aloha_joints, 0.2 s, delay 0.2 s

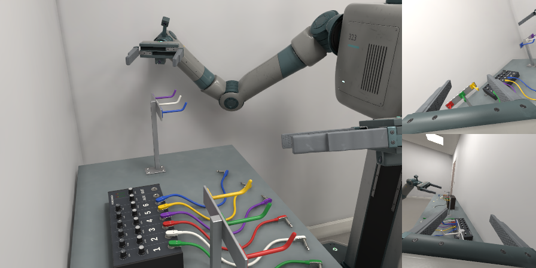R joints 40 30 4 94 -78 80 -44, 682 -237 333, 35 93 -7, 94 -35 3, 128. L joints 0 46 24 142 -124 55 -11, 555 357 310, 93 -35 -12, -37 -85 -38, 109. Torso joints 697. Camera 822 766 527, -26 -88 -40, -96 28 -1
[-0.002, 0.801, 0.423, 2.476, -2.159, 0.958, -0.190, 0.85, 0.705, 0.520, 0.071, 1.643, -1.357, 1.401, -0.762, 1.00, 0.697]

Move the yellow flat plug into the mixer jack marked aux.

[0.440, 0.753, -0.017, 2.462, -2.385, 1.403, 0.190, 0.57, 0.705, 0.520, 0.071, 1.644, -1.356, 1.401, -0.762, 1.00, 0.697]
